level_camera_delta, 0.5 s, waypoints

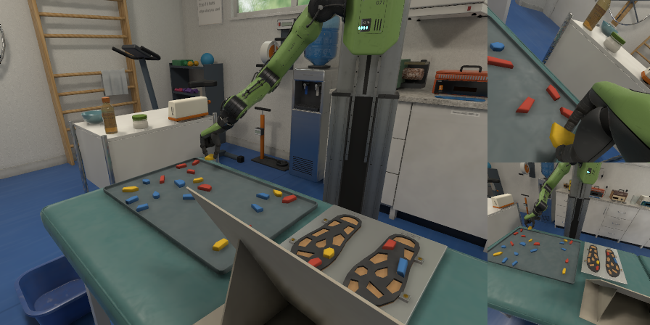R -137 391 1099, -3 100 2, -89 -4 46, 13, tips 15 26 125, 16 64 126, 7 44 63, -11 42 57. Base. Camera 452, -1 36 93, 100 2 0

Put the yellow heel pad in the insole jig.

R500501499500500500487t502513497i502488497m500501500r500501499 B500500504
